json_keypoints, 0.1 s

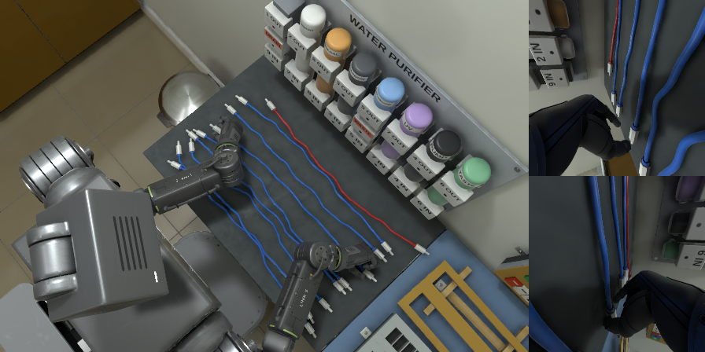R 440 -295 11, 0 -74 -67, 100 0 0, 14, tips 13 20 104, 13 58 105, 5 36 63, -8 34 56, -18 33 50. L 407 251 36, -11 73 -67, -99 -15 1, 14, tips 13 -21 105, 13 -58 105, 5 -37 63, -8 -34 56, -18 -33 50. Base. Camera 183 -177 1286, 17 19 -97, 74 -67 0
{"right": {"points": [439.7, -205.8, 91.4, 422.6, -295.2, 11.3, 457.0, -295.2, 11.4], "thumb": [12.7, 20.4, 104.1], "index": [12.9, 58.4, 104.9], "middle": [5.1, 36.5, 62.8], "ring": [-8.2, 34.0, 55.9], "little": [-18.0, 32.8, 50.2]}, "left": {"points": [420.9, 163.4, 116.2, 390.4, 248.7, 35.7, 423.9, 253.7, 35.4], "thumb": [13.0, -20.9, 104.5], "index": [13.0, -58.3, 104.9], "middle": [5.3, -36.6, 62.6], "ring": [-8.2, -33.8, 55.9], "little": [-17.9, -33.2, 50.5]}, "base": [0.0, 0.0, 0.000]}

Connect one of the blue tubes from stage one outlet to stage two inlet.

{"right": {"points": [439.8, -205.9, 91.4, 422.7, -295.2, 11.2, 457.2, -295.2, 11.3], "thumb": [12.9, 20.3, 104.1], "index": [12.8, 58.5, 104.9], "middle": [5.0, 36.5, 62.9], "ring": [-8.2, 34.0, 56.0], "little": [-17.5, 33.5, 49.9]}, "left": {"points": [421.0, 163.7, 106.7, 390.5, 249.0, 26.2, 424.0, 254.0, 26.0], "thumb": [12.8, -21.0, 104.6], "index": [12.9, -58.4, 104.9], "middle": [5.3, -36.6, 62.7], "little": [-17.7, -33.2, 50.6]}}
